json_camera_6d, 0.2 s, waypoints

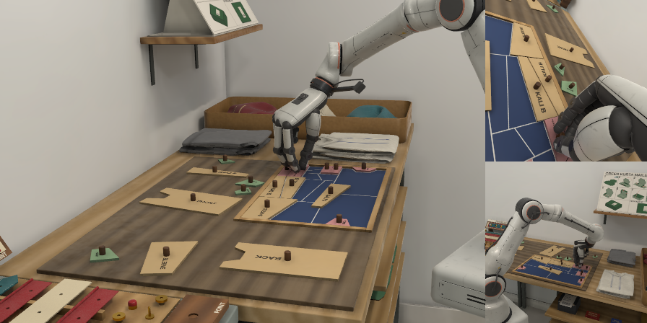R 143 5 1679, 2 96 29, -90 14 -40, 1, tips 22 55 177, 34 79 178, 9 76 178, -14 58 89, -30 56 81. Base. Camera 503, -3 -96 -27
{"arm": {"position": [0.143, 0.005, 1.679], "rotation": [0.426, 0.253, -0.869, -0.904, 0.135, -0.405], "gripper": 0.001, "thumb": [0.022, 0.055, 0.177], "index": [0.034, 0.079, 0.178], "middle": [0.009, 0.076, 0.178], "ring": [-0.014, 0.058, 0.089], "little": [-0.030, 0.056, 0.081]}, "base": [0.000, 0.000, 0.000]}

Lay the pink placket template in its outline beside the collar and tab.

{"arm": {"position": [0.143, 0.006, 1.680], "rotation": [0.427, 0.252, -0.869, -0.904, 0.136, -0.405], "gripper": 0.006, "thumb": [0.022, 0.052, 0.177], "index": [0.034, 0.081, 0.178], "middle": [0.009, 0.079, 0.179], "ring": [-0.014, 0.058, 0.088], "little": [-0.030, 0.056, 0.081]}, "base": [0.000, 0.000, 0.000]}
